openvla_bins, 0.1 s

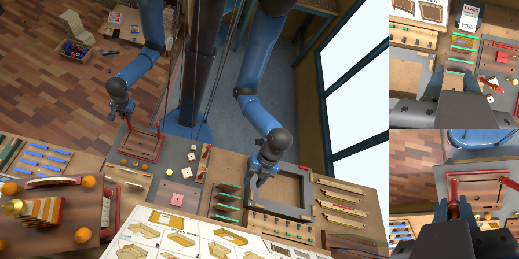R -329 -63 949, -13 45 89, 99 16 6, 23. L 222 203 753, -20 77 61, -97 -25 -1, 39. Base. Camera 1822, 13 -45 -89

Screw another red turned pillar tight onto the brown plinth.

128 128 128 128 128 128 0 128 128 128 128 128 128 105 128 128 128
